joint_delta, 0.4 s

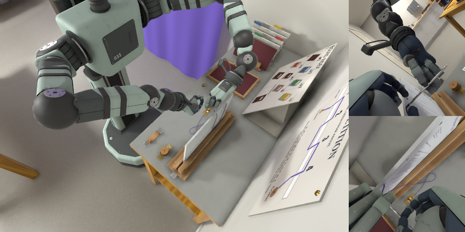R joints 114 27 60 113 21 -2 93, 474 69 993, 16 98 -15, 13 -17 -98, 0, tips 15 32 91, 16 43 92, 6 37 53, -9 36 47. L joints 110 39 59 89 13 -46 -101, 514 61 995, -2 -35 -94, 4 94 -35, 11, tips 15 -23 91, 14 -56 91, 5 -37 62, -9 -34 55. Torso joints 719. Base. Camera 678 -334 1620, -33 38 -86, 75 66 0

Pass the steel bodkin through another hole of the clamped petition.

R500500500501500500500500t502513492i502488491m500500500r500500500 L495491500484502479507492t500496500i501508500m500500500r500500500
